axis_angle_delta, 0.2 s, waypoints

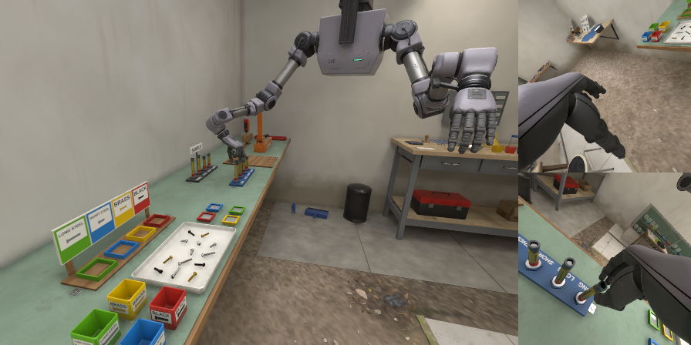R 376 -430 122, 1 0 -100, -42 91 0, 24, tips 15 27 125, 22 67 125, 5 67 126, -11 40 66, -27 37 59. L 593 425 354, 0 0 -100, -100 0 0, 96, tips 15 12 123, 26 -105 124, 5 -106 125, -16 -106 122, -40 -102 103. Base. Camera 1376 327 464, -81 -50 -31, -53 85 2

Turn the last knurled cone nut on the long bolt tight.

right position: -0.2 -0.1 0.0; rotation: -0.07 0.38 0.92 1.9; gripper: 1.4; thumb: 0.0 0.6 0.0; index: 0.0 -0.3 0.1; middle: 0.0 -0.6 0.0; ring: 0.0 0.0 0.0; little: 0.0 0.1 0.0
left position: -0.1 0.0 0.0; rotation: -0.88 0.47 -0.09 0.1; thumb: 0.0 0.0 0.0
base: 0.0 0.0 0.0
